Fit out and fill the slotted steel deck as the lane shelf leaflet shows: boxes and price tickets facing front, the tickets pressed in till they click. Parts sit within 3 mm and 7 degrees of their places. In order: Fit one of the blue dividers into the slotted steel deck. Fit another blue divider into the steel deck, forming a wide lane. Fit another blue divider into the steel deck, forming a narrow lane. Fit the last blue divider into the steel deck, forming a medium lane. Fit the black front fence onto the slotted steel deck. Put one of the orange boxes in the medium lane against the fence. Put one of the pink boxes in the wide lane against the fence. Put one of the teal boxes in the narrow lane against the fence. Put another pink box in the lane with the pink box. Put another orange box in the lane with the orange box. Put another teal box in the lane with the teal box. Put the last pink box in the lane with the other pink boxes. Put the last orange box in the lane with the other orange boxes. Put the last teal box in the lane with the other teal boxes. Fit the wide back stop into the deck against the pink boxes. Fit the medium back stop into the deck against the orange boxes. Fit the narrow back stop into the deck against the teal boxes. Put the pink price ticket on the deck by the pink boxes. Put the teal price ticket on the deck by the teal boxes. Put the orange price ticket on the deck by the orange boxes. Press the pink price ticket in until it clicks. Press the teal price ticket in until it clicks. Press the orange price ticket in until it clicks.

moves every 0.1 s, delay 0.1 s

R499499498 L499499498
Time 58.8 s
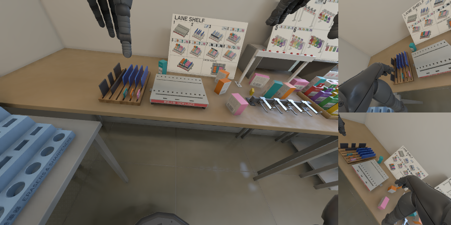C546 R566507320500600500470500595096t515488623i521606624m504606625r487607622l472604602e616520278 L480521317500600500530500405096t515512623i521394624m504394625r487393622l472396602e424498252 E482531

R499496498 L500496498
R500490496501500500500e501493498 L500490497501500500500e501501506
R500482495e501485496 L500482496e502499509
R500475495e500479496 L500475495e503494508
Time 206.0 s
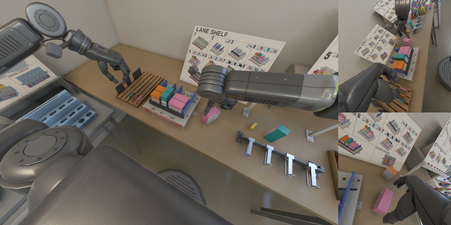C555 R548602323500600500587500550088t514496625i524598625m507598626r490541566l478539560e595541273 L449576341500600500404500473016t514469624i524438625m506438625r490460566l478461560e375545282 E529552

R500502499
R501507500500500501500
R501513500
R502519501
R501521500
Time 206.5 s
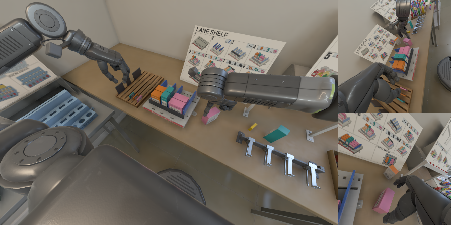C555 R548605324500600500587500550088t514496625i524598625m507598626r490541566l478539560e595543273 L449576341500600500404500473016t514469624i524438625m506438625r490460566l478461560e375545282 E529552

R501518500500501500500
R500512500t501503500i500496500m500496500
Rt501509500i500490500m500491500
R501501499t500511500i500488500m500489500
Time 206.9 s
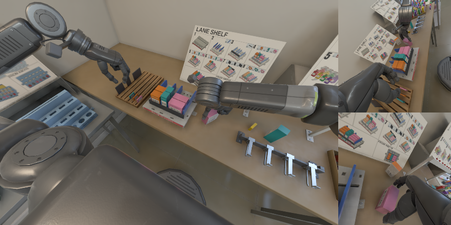C555 R548612324500600500587500549086t515496625i524597626m507597626r490541566l478539560e594547274 L449576341500600500404500473016t514469624i524438625m506438625r490460566l478461560e375545282 E529552

Rt500510500i500489500m500489500
R501499499t500503500i500495500m500495500
Ri499500500m500500499
Rt500508500i499498500m500498499r500500498l501500498
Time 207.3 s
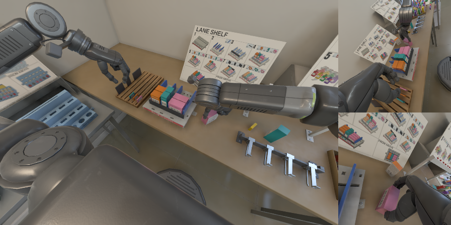C555 R548613324500600500587500549068t515504625i524587625m507587626r490541566l478539560e594548274 L449576341500600500404500473016t514469624i524438625m506438625r490460566l478461560e375545282 E529552

Rt500514500i499495500m500495499r500500497
Rt500515500i500493500m500494499l501501497
Rt501515500i500492500m500492500r500500497
R501497499m499492499r500500497l501500497
R501494499i499492500l500500498
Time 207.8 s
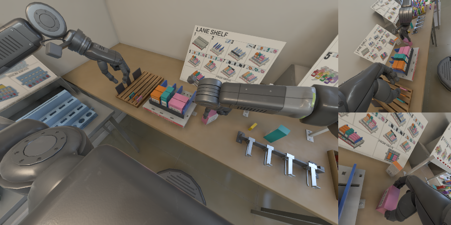C555 R548612324500600500587500549066t515506625i524587625m507587625r490540563l479540557e594548274 L449576341500600500404500473016t514469624i524438625m506438625r490460566l478461560e375545282 E529552

R501487499500499500500r500500497l500500498e498489500
R500478500m500493499l500500498
R498466502500495500500
R493453505500486500500r500501497l500501498
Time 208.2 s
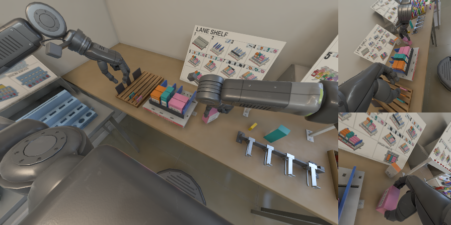C555 R548606324500600500586500550066t515506625i523587625m506587625r490540560l479540554e594542273 L449576341500600500404500473016t514469624i524438625m506438625r490460566l478461560e375545282 E529552

R488447509500476500500
R484453512500468500500
R482463514500463500500t500515499r500501498l500501499e507482490
R481473515500462501500e507490492
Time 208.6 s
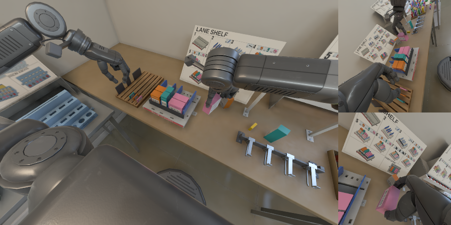C555 R544590327500600499569500572066t515506625i523587625m506587625r490541557l478541552e596535271 L449576341500600500404500473016t514469624i524438625m506438625r490460566l478461560e375545282 E529552

R481479515500461501500e508496493
R481485515500461501500
R481488515501461500500
R481491515501461501500
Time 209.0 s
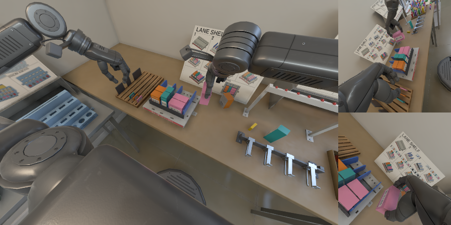C555 R535580334500600499516501599066t515506625i523587625m506587625r490542556l478542551e599533268 L449576341500600500404500473016t514469624i524438625m506438625r490460566l478461560e375545282 E529552

R481493515500462501500
R481495516500462501500
R480496515500461501500
R480496515501461501500
